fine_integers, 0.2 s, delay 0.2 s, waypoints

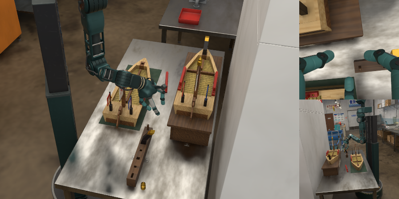R 319 -224 187, 39 -14 -91, -85 -43 -30, 61, tips 0 -39 152, 34 20 152, -33 19 152. Base. Camera -36 -1452 1294, 19 74 -64, 97 -23 2
31906,-22372,18697,-25021,16186,-6251,6120,0,-3906,15201,3379,1951,15218,-3345,1931,15242,0,0,0

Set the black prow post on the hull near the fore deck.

28290,-24593,17697,-24238,17611,-5947,6094,0,-3963,15197,3398,1938,15212,-3386,1973,15245,65,0,5
